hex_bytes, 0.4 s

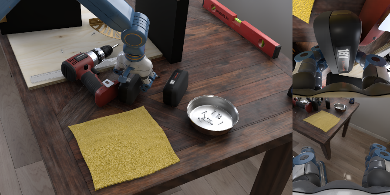R -162 599 301, 58 49 66, 78 -10 -61, 115, tips 0 -72 116, 15 70 117, -15 70 117. L -5 733 929, 0 96 27, -93 -10 36, 46, tips 0 34 116, 15 -35 118, -15 -34 117. Camera 1546, 3 66 75, 100 -4 0

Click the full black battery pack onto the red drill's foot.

80080080080080080000080080080080080080080080080080080080080080080081580082C8028007E18008007E0800
